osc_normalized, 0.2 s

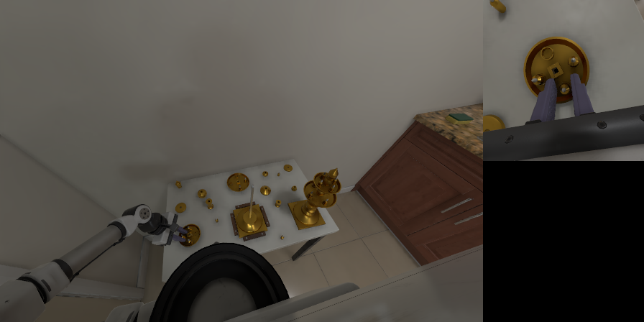R 520 166 27, -10 -41 -91, -97 25 -1, 21. Base. Head -14 48. Camera 246 -19 742, 65 -16 -74, -25 -97 0

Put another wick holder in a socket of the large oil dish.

[0.008, 0.037, 0.112, -0.009, 0.001, -0.096, 0.61, 0.000, 0.000, 0.000, 0.000, 0.000]
